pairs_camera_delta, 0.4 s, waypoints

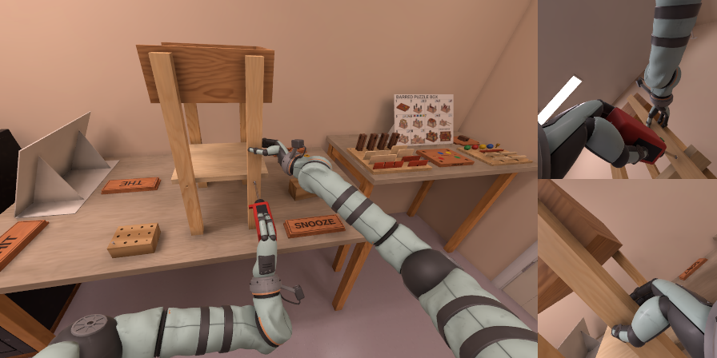R -44 -95 604, -99 -12 11, 16 -54 83, 27, tips 11 19 104, 17 59 105, 1 59 105. L -12 109 507, -17 -55 82, -4 83 56, 35, tips 16 -15 105, 17 -63 105, 3 -62 104. Base. Head -11 21. Camera 1302, 4 -83 -55

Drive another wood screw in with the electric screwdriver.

R: position x=+1 y=+1 z=+0 rotation rx=+0.3 ry=+0.3 rz=+0.1 grip=-15 thumb thumb_x=+1 thumb_y=+35 thumb_z=-15 index index_x=+1 index_y=-28 index_z=-12 middle middle_x=+2 middle_y=-14 middle_z=-6 | L: position x=-3 y=-6 z=+8 rotation rx=+0.2 ry=-0.5 rz=+0.1 grip=-15 thumb thumb_x=+1 thumb_y=-44 thumb_z=-19 index index_x=+0 index_y=+28 index_z=-10 middle middle_x=+0 middle_y=+14 middle_z=-5 | base forward=+0 left=+0 turn_left=+0.0
